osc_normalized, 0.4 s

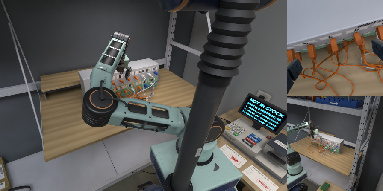R 510 232 151, 40 9 -91, 21 -98 0, 138. Camera -280 349 583, 78 -29 -56, -33 -94 4

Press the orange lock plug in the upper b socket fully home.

[-0.166, -0.004, 0.132, -0.071, 0.240, 0.003, -1.00]
